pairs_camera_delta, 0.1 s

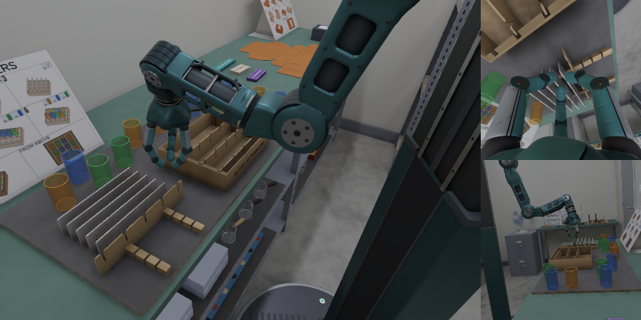R -166 -1 720, -11 87 47, 5 48 -88, 19, tips 0 -18 152, 15 9 152, -16 9 152. Base. Camera 569, 5 -79 -61

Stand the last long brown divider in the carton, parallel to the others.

position x=-18 y=+30 z=-41 rotation rx=-0.3 ry=-0.3 rz=+0.3 grip=+1 thumb thumb_x=+0 thumb_y=+0 thumb_z=+0 index index_x=+0 index_y=+0 index_z=+0 middle middle_x=+0 middle_y=+0 middle_z=+0 | base forward=+0 left=+0 turn_left=+0.0
